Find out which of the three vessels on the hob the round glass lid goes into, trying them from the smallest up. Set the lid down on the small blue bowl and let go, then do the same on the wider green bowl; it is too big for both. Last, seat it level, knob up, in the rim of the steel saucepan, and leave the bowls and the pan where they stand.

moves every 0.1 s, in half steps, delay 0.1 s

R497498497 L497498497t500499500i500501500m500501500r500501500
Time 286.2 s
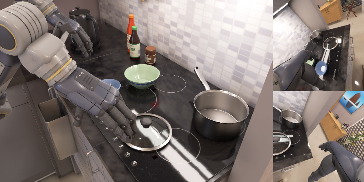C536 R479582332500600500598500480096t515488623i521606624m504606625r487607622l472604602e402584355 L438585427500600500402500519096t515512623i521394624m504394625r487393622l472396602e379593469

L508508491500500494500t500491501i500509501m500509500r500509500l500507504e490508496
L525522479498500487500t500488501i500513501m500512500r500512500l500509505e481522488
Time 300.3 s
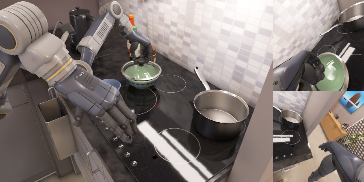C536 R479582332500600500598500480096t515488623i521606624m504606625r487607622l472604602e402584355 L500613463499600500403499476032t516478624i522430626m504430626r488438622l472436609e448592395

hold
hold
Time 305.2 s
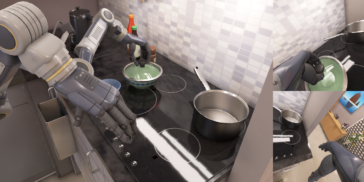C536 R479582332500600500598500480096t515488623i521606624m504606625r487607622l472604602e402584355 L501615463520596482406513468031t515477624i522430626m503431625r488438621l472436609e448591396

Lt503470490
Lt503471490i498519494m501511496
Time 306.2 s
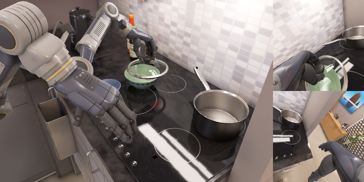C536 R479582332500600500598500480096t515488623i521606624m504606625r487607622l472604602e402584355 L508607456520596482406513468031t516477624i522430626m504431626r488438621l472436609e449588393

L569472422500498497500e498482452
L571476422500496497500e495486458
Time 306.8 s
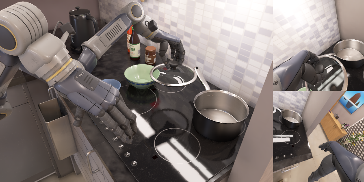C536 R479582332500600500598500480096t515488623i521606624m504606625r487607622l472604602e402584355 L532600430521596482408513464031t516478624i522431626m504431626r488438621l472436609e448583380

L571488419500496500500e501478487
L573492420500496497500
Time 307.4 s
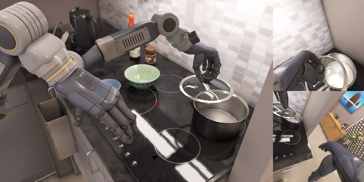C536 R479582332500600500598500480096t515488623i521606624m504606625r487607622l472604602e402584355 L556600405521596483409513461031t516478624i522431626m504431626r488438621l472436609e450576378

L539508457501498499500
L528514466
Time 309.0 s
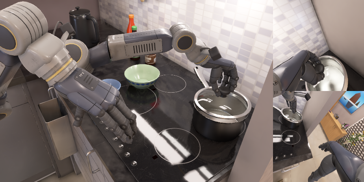C536 R479582332500600500598500480096t515488623i521606624m504606625r487607622l472604602e402584355 L566605395522596483409514461031t516478624i522431626m504431626r488438621l472436609e453571385

L494502497503500503500
L496504499504500501500
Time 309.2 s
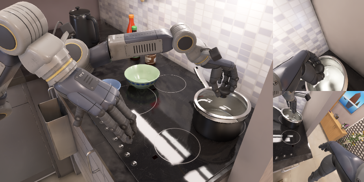C536 R479582332500600500598500480096t515488623i521606624m504606625r487607622l472604602e402584355 L566606395521596484409513461031t516478624i522431626m504431626r488438621l472436609e453571386

L494506497504500501500
L494506497
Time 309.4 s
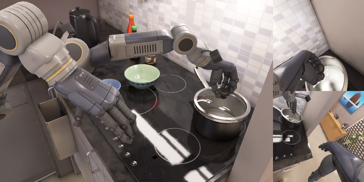C536 R479582332500600500598500480096t515488623i521606624m504606625r487607622l472604602e402584355 L566607395521597485409513461031t516478624i522431626m504431626r488438621l472436609e453570386

L494504497
L494502497
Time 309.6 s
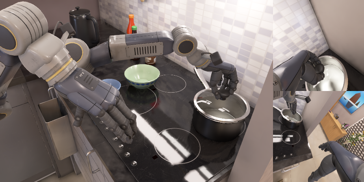C536 R479582332500600500598500480096t515488623i521606624m504606625r487607622l472604602e402584355 L566608395520597486409513461031t516478624i522431626m504431626r488438621l472436609e453570387

L494502497
hold
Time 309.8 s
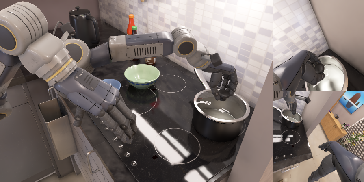C536 R479582332500600500598500480096t515488623i521606624m504606625r487607622l472604602e402584355 L566609394520597486409513461031t516478624i522431626m504431626r488438621l472436609e453571387

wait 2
L494500500t501486497i499509498m501505498
Lt500501500i500500501m500501500
Lt500501500i500498500m500498500r500498500l500498500
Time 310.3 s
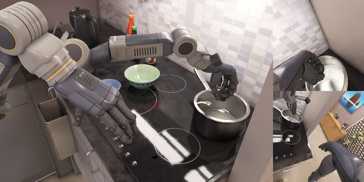C536 R479582332500600500598500480096t515488623i521606624m504606625r487607622l472604602e402584355 L566609394520597486409513461032t516478624i522431626m504431626r488438621l472436609e453571387

Lt500502500i500498500m500497500r500497500l500497500
L494500497t500503500i500497499m500496500r500495500l500495500
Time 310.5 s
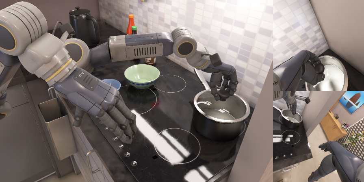C536 R479582332500600500598500480096t515488623i521606624m504606625r487607622l472604602e402584355 L566609395520597486409513461035t516480624i522429626m504430626r488437621l472436609e453571387

Lt500507500i500493500m500493500r500489500l500489500
Lt500513500i500486500m500486500r500482500l499479500
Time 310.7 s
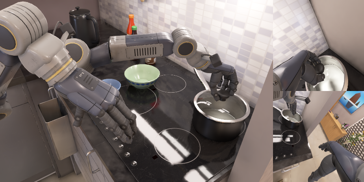C536 R479582332500600500598500480096t515488623i521606624m504606625r487607622l472604602e402584355 L566609395520597486409513461038t516481624i522428626m504428626r488435621l472433609e453571387

Lt499519500i499480500m500482500r500476500l500475498
Lt499514500m500484499r500481500
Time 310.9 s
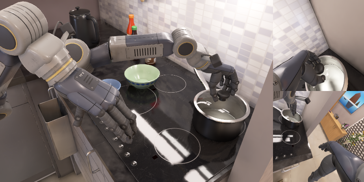C536 R479582332500600500598500480096t515488623i521606624m504606625r487607622l472604602e402584355 L566609394520597486409513461051t516487624i522421626m504421626r488425622l472421610e453571387

Lm500491499r500489500
hold
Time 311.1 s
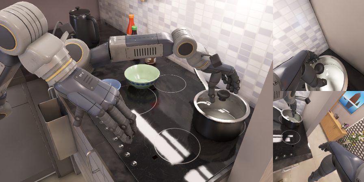C536 R479582332500600500598500480096t515488623i521606624m504606625r487607622l472604602e402584355 L566609394520597486409513461076t515499625i521407626m504409626r488409622l472406608e453571387

hold
hold
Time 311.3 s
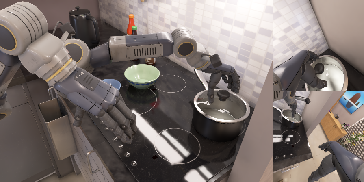C536 R479582332500600500598500480096t515488623i521606624m504606625r487607622l472604602e402584355 L566609394520597486409513461080t515501624i521406626m504405625r488406622l472405607e453571387

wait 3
L494486500
L494466500
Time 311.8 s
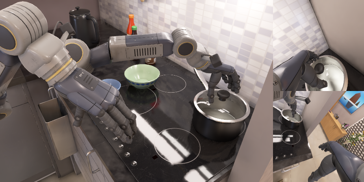C536 R479582332500600500598500480096t515488623i521606624m504606625r487607622l472604602e402584355 L566609394520597486409513461080t515501624i521406626m504405625r488406622l472405607e453571387

L490448499
L481438497
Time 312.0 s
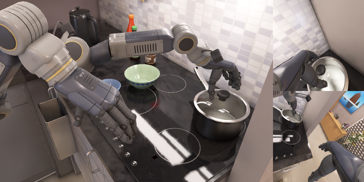C536 R479582332500600500598500480096t515488623i521606624m504606625r487607622l472604602e402584355 L566604395520597486409513461080t515501624i521406626m504405625r488406622l472405607e453570387

L466444496
L446458500e480518441
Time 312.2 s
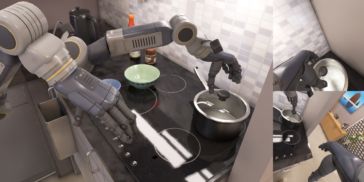C536 R479582332500600500598500480096t515488623i521606624m504606625r487607622l472604602e402584355 L564598395520597486409513461080t515501624i521406626m504405625r488405622l472405607e453568385

L429472500e473528432
L414482502e466538434
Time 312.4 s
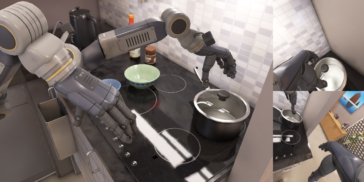C536 R479582332500600500598500480096t515488623i521606624m504606625r487607622l472604602e402584355 L557594395521597486409514461080t515501624i521406626m504405625r488405622l472405607e450571378

L407490501e460542440
L409494501e462534449
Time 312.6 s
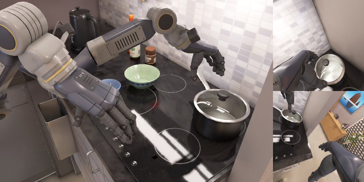C536 R479582332500600500598500480096t515488623i521606624m504606625r487607622l472604602e402584355 L548592395521597486409514461080t515501624i521406626m504405625r488405622l472405607e446575370

L418496501
L435498500
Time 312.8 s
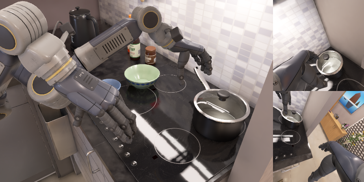C536 R479581332500600500598500480096t515488623i521606624m504606625r487607622l472604602e402584355 L538592395521597486409514461080t515501624i521406626m504405625r488405622l472405607e442579363

L456498501
L477498501
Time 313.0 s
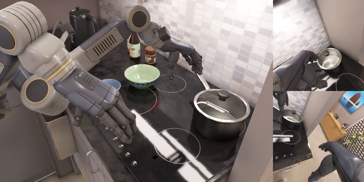C536 R479582332500600500598500480096t515488623i521606624m504606625r487607622l472604602e402584355 L532591396521597486409514461080t515501624i521406626m504405625r488405622l472405607e439582360

hold
hold
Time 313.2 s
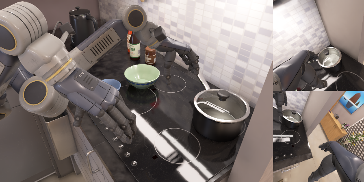C536 R479582332500600500598500480096t515488623i521606624m504606625r487607622l472604602e402584355 L531591396521597486409514461080t515501624i521406626m504405625r488405622l472405607e438583359

hold
hold
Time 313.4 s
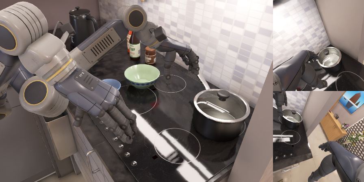C536 R479582332500600500598500480096t515488623i521606624m504606625r487607622l472604602e402584355 L531592396520597486409513461080t515501624i521406626m504405625r488405622l472405607e438583359

hold
L499498499
L500500497
hold
